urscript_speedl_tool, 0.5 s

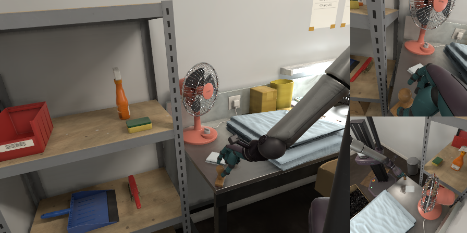R 130 513 718, -51 86 9, -6 -14 99, 35, tips 15 12 124, 15 81 125, 6 44 74, -10 40 66, -21 39 60. Camera 1382, -3 38 93, 100 8 0

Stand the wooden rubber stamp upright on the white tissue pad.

speedl(in_tool([0.000, 0.000, 0.001, 0.01, 0.00, 0.00]), a=5)
rq_move(185)
set_thumb([0.000, 0.012, 0.000])
set_index([0.000, -0.010, 0.000])
set_middle([0.000, 0.000, 0.000])
set_ring([0.000, 0.000, 0.000])
set_little([0.000, 0.000, 0.000])
